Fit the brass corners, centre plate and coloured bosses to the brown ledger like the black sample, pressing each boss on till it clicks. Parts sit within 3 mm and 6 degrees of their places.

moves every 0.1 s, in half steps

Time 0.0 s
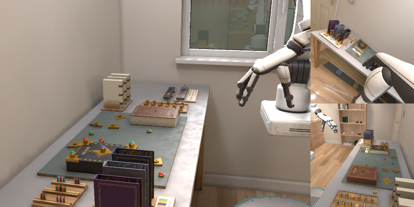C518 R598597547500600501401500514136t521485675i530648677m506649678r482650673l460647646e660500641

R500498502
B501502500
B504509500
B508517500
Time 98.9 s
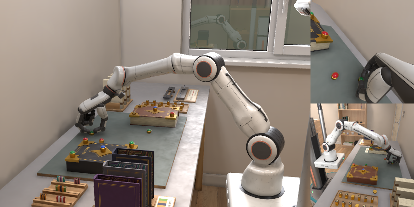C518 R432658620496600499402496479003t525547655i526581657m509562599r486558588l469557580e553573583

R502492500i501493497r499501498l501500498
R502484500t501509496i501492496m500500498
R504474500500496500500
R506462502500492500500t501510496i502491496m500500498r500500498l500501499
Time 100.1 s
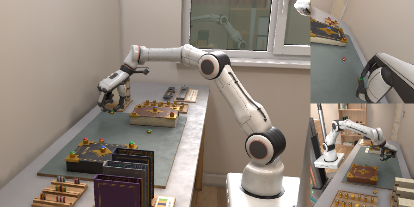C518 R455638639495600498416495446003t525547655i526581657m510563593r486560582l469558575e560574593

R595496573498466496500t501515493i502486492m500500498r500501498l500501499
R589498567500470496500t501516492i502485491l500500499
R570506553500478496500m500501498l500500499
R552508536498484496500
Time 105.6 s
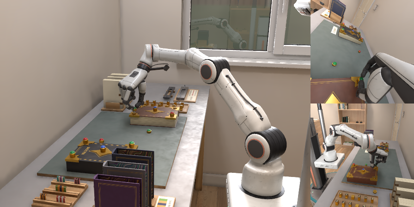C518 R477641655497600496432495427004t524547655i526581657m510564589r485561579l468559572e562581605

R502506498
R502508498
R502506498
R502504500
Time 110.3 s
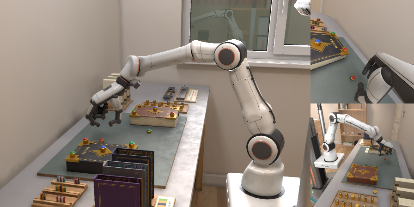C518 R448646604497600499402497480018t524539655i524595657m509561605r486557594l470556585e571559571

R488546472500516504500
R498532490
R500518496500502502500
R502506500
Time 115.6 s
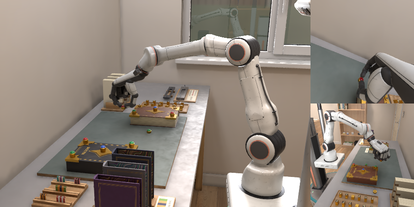C518 R467635648495600501414496552004t523547655i527580658m509564590r486561580l469559573e581556571

R547494610502542498500
R547498608502540498500
R547500608504538498500
R547506604504536498500
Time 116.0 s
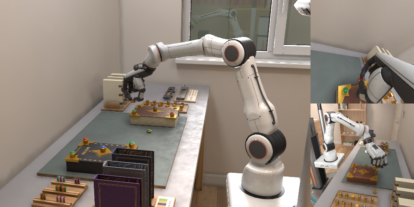C518 R477635672496600502434496575004t523547655i529580658m509564589r486561580l469559572e579558577

R543508594502532498500
R531516572502524498500
R522522548504516498500
R510520522
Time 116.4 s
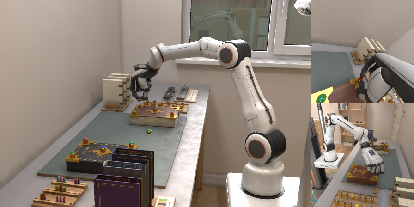C518 R483639687497600503446496584004t523547655i529580658m509564589r486561580l469559572e576561584

R504514504502502500500
hold
hold
R500498498
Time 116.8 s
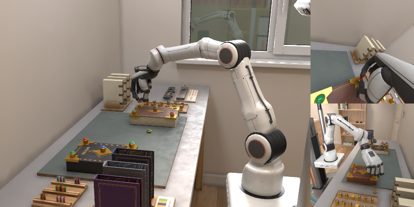C518 R483640687497600503447496584004t523547655i529580658m509564589r486561580l469559572e576561584

Rt506517492
hold
hold
hold
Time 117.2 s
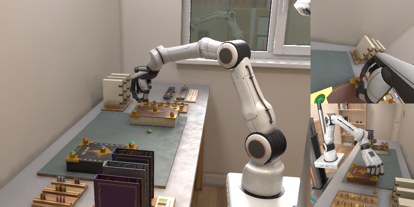C518 R483640687498600503447496584004t524547655i529580658m509564589r486561580l469559572e576561584

hold
R502496498
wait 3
R502498498
R504498500
R506500500
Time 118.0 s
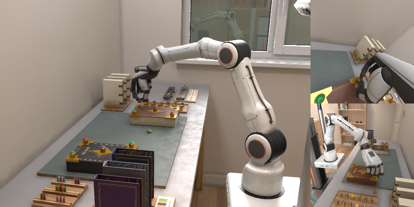C518 R484640687498600503447496584004t525547655i529580658m509564589r486561580l469559572e576561584

R504502500
R502504498t506518492
R500504498
R500506498
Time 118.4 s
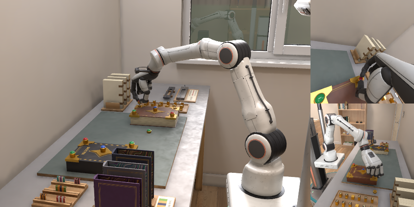C518 R484642687497600503447496584004t526547656i529580658m509564589r486561580l469559572e576561584

R502508498
R502508498
R502506498
hold
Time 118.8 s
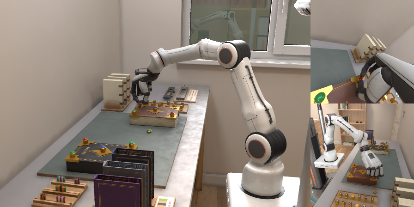C518 R484644687498600503447496584004t526547656i529580658m509564589r486561580l469559572e576561584

hold
hold
R502500498t505525487i502477485
R502504498t506528484i503474482
R502508498
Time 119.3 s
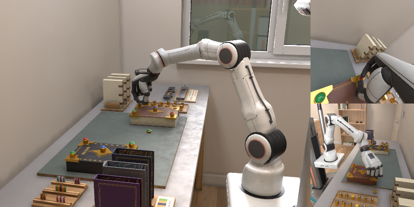C518 R484644687497600503447496584005t528546656i526580658m509564589r486561580l469559572e576561584

R502512498i506475484
R500518498t502529484
R500522498
R500526498
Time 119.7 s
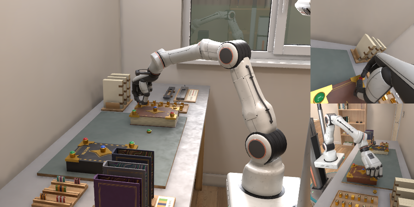C518 R484644687497600504446495584004t531546655i526580658m509564589r486561580l469559572e576561584

R500532498t497528485i506474482
R500536498
R500538496
R500542496
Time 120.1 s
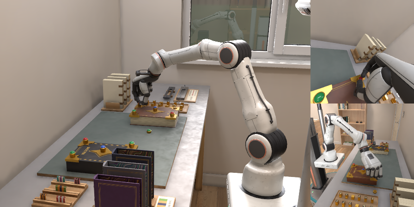C518 R484644687496600504447494584005t531546655i526580657m509564589r486561580l469559572e576561584

R498500500500500500500
R500500498498500498500
R500502498500500498500
hold
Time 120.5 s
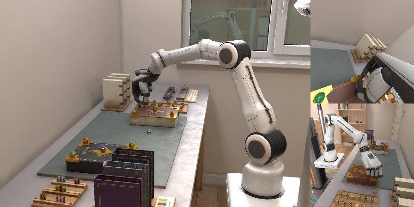C518 R484644687497600504447495585005t530546655i526580658m509564589r486561580l469559572e576561584

hold
hold
Rt499527486i505475484
R500502498500500498500t500514494i503487493
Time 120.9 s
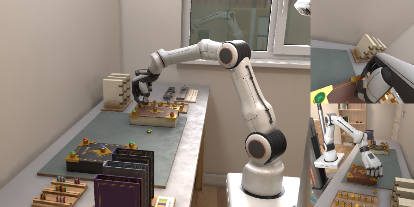C518 R484644687497600504447495584005t529546656i526580658m509564589r486561580l469559572e576561584

R500500498t501500500i500499500
Rt500499500i499501500
Rt500498500i499502500
Rt500497500i499503500
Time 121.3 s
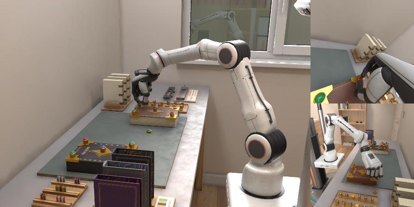C518 R484644687498600504447496585006t529545656i526581658m509564589r486561580l469559572e576561584

Rt500496500i499504500
Rt498496499i499508499m500498507r500498505l500499502
Rt497500499i499506499m500497510l501497508
Rt497502499m500498511r500496506l500498505
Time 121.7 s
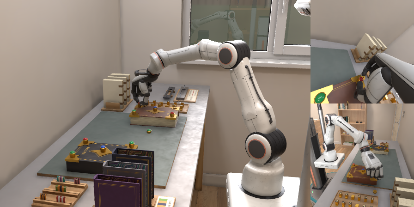C518 R484644687498600504447496584012t527541655i525589657m509562595r486559584l469557575e576561584

R502490498t498500500i500503500m500500509r500498507l500499503
R502478498t498496500i499505500m500500503r500499506l501498504
R506468482m500500503r500501505
R512466454m500500502r500500503l501499504
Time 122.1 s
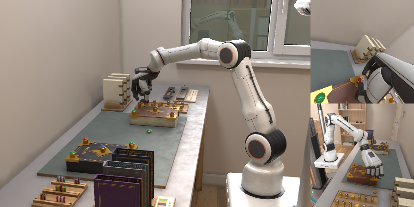C518 R484641686498600504447496585016t525540655i524594657m509561603r486557591l470555581e577560583

R517472422r500500503
R523484398l500501502
R525496382
R527504380
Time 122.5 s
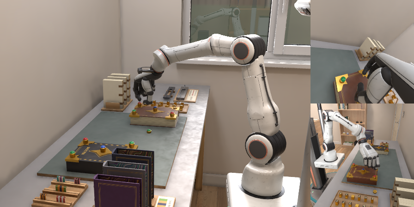C518 R488637665497600505447494585018t524539655i524595657m509561605r486557594l470555584e587554569

R527512380
R527518380496500498500
R525530386
R523546398
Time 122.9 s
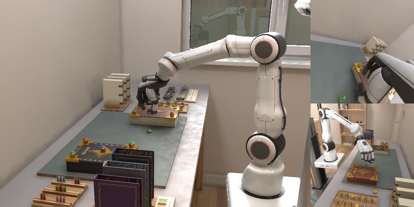C518 R494641640497600505447494585018t524539655i524595657m509561605r486557594l470555584e601551556

R517556420
R510554454
R504544480
R502530494
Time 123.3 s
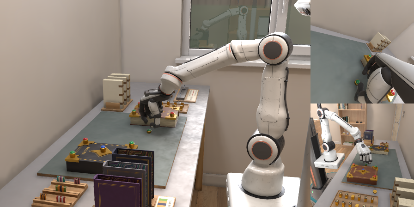C518 R496652628497600504447495585018t524539655i524595657m509561605r486557594l470555584e604551553

R500514498
hold
R502500500
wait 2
R500498500
hold
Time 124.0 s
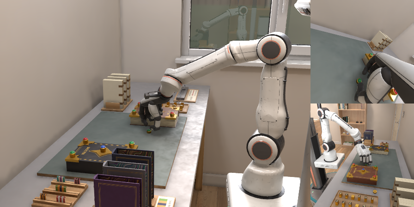C518 R496654628498600504447496585018t524539655i524595657m509561605r486557594l470555584e603551554

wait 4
R500500502
hold
hold
hold
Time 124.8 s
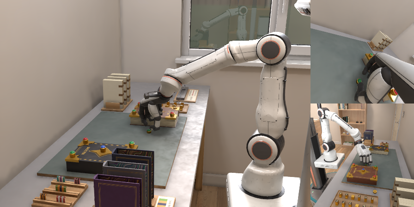C518 R496654628498600504447496585018t524539655i524595657m509561605r486557594l470555584e603551554

R502510500t500505500i501494500
R500518498
R500520500i501494500
R500516500t500502500i501494500
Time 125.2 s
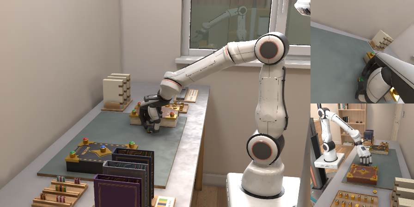C518 R496658628498600504447496585010t524543655i525588657m509561605r486557594l470555584e602551555

R502510500i501494500
R502504500t500502500i500494500
Rt500503500i500494500
Rt500504500i500494500
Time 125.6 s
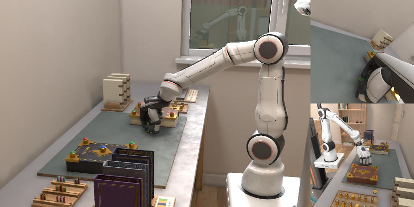C518 R496659628498600504447496585005t524545655i525582658m509561605r486557594l470555584e601551555

Rt500502499i500497498r500500499
Rt501503498i501497497m500500498r500500497l501500498
Rt500506498i501495497m500501497r500500496l501501497
Rm500500496
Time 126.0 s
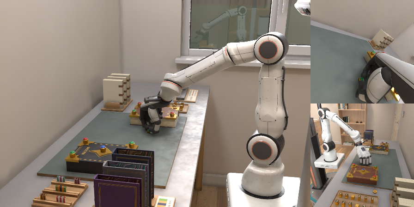C518 R496659628498600504447496585004t524546655i526581656m509562602r486557591l470556582e601551555

Rr500501498
hold
R500500500
Rt501506498i501494498m500501498r499500498l500500498
R500498500
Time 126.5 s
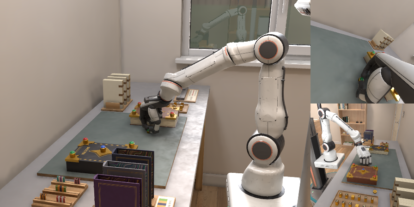C518 R496658628498600504447496585004t524546655i526580657m509562599r486558589l470556580e601551555

hold
R500498500
Rt501507497m500500499r500501499
hold
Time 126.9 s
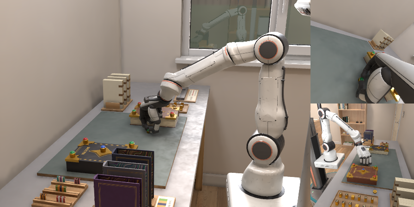C518 R496658628498600504447496585004t524546655i526580657m509562598r486558588l470556579e601551555

Rt501508497i501493497m500500498r500501498l500500499
R502498500
R502492500t502509496i502492496r500501498l501501498
R502486500
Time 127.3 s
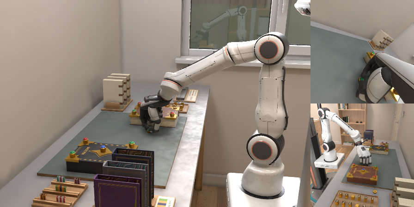C518 R496657628497600504447496585004t524546655i526580658m509562597r486559586l470557578e602551555

R502472500500502500500t502510496i502491495m500500498r500501498
R504462504500504500500
R512452518500506500500t502512495i502488494m500500498r500500498l500500499
R522448532500508500500
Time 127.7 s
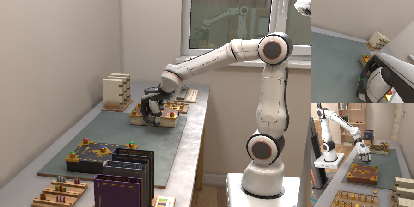C518 R498649631497600504450495587003t524547655i527580658m509562595r486559584l469558576e604551553

R532452548500510500500t502513494i502487493m500500498l500501498
R543458566500514500500t502514494r500501498
R553466584500516500500
R561474595500518498500t502515493i501486492m500501498l501500499
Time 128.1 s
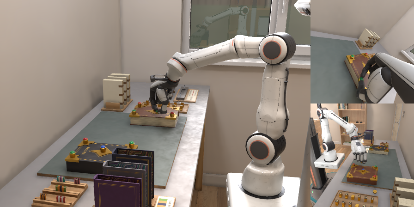C518 R508640647497600503460496591003t524547655i527580658m510563593r486560582l469558575e605551552

R565484601500520498500
R567490603502520498500t503517493i503485491m500501498r499501498l500500499
R567496601502520498500
R563500595502518500500t503517492i503484491m500500498l500501498
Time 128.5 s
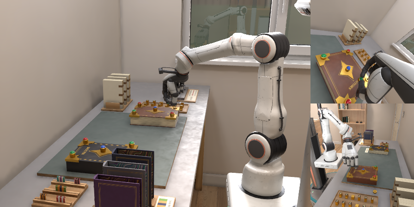C518 R523638669498600502473497596003t524547655i528580658m510564591r485560581l469559574e601551557

R549504576504514500500
R535506554504510498500
R518510528
R504510508
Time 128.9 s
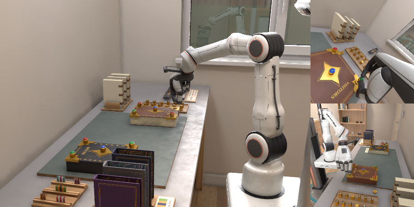C518 R529640679499600503479497598004t524547655i525581658m510564589r485561580l469559572e598551562

R500508498r500501499
hold
hold
hold
hold
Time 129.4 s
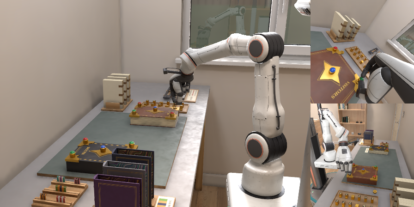C518 R529641679499600504479496598004t524547655i525581658m510564589r486561580l469559572e598551562

hold
R500498498
R500500498
R500502498
R500504498
R500504498
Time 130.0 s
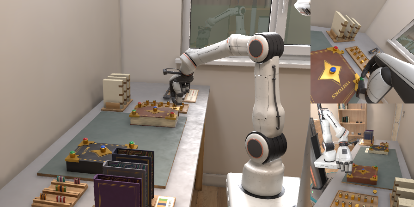C518 R529642678499600504479496598004t524547655i525581658m510564589r486561580l469559572e598551562

R500506500
R500508500
R502510498
hold
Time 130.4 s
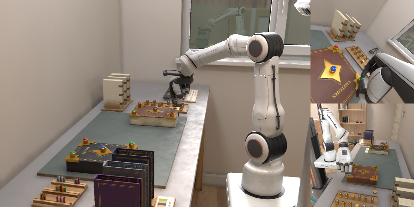C518 R529643678499600504479496598004t524547655i525581658m510564589r486561580l469559572e598551563

hold
hold
R500500498t504522489i505478486
R500506498t505527486i506474482
R500510498t505528485i506473481
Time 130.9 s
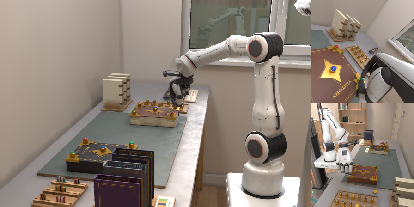C518 R529644678499600504479495598004t524547655i526581658m510564589r486561580l469559572e598551563

R500512498t505526487i506475484
R500518498t505528485i506473482
R500522498
R500526498t504528485
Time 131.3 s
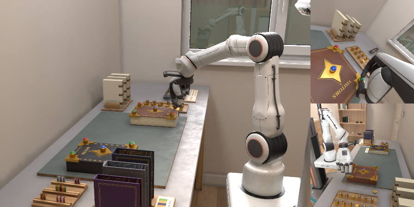C518 R529644679498600505479495598004t524547655i526580658m510564589r486561580l469559572e598551563

R500532498
R502536498
R500538496
R500500500498500498500
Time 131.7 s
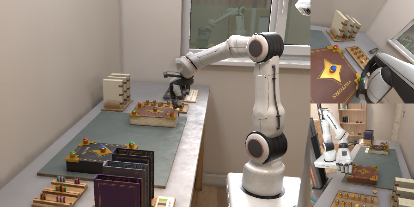C518 R529644679498600505479495598004t524546655i526580657m510564589r486561580l469559572e598551563

R500500498
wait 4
R500500496t502518492i503483491
Rt500503499i500497499
Rt500499500i500501500
Rt500498500
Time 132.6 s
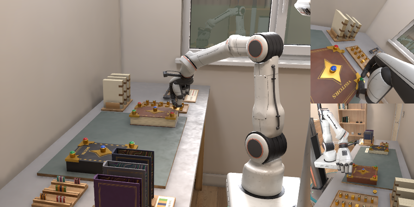C518 R529644679499600505479495598004t524547656i526581658m510564589r486561580l469559572e598551563

Rt500497500i500502500
Rt500496500i500503500
Rt500494499i499510499m500499505r500498503l501498503
Rt501498499i499510499m500498510r500496505l500498505
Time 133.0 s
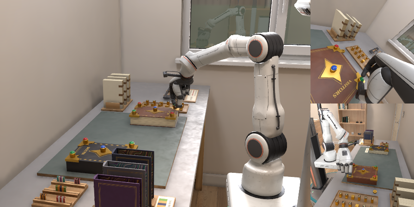C518 R529644678499600504479495598010t524542655i525585657m510563590r486561580l469559573e598551563

Rt500501499i499506499m499498510r500496506l501497508
R500492500t500501500m499500509r500499508
R500480500t500496500i500504500m499500506r500500506l501500504
R502458498i500504500m500500503r500500506l501500502
